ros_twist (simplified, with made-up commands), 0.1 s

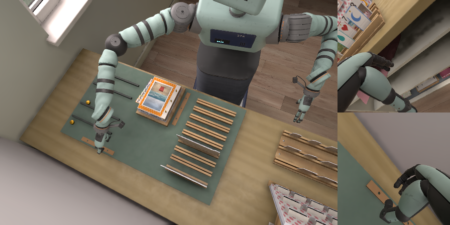R 694 -457 822, -2 -8 -100, 98 -18 0, 17, tips 14 19 90, 14 60 91, 5 36 63. L 287 383 720, -1 0 -100, -100 0 1, 81, tips 13 10 103, 18 -89 104, 3 -90 105. Base. Camera 839 -5 1832, -34 -19 -92, -26 96 -10

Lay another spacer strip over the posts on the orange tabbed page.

right_twist: {linear: {x: -0.004, y: 0.022, z: 0.016}, angular: {x: -0.04, y: -0.01, z: 0.00}}
right_gripper: {position: 0.017}
right_thumb: {thumb_x: 0.000, thumb_y: 0.000, thumb_z: 0.000}
right_index: {index_x: 0.000, index_y: 0.000, index_z: 0.000}
right_middle: {middle_x: 0.000, middle_y: 0.000, middle_z: 0.000}
left_twist: {linear: {x: -0.005, y: 0.017, z: -0.007}, angular: {x: -0.03, y: 0.00, z: 0.00}}
left_gripper: {position: 0.081}
left_thumb: {thumb_x: 0.000, thumb_y: 0.000, thumb_z: 0.000}
left_index: {index_x: 0.000, index_y: 0.000, index_z: 0.000}
left_middle: {middle_x: 0.000, middle_y: 0.000, middle_z: 0.000}
cmd_vel: {linear: {x: 0.012, y: -0.098}, angular: {z: -0.02}}
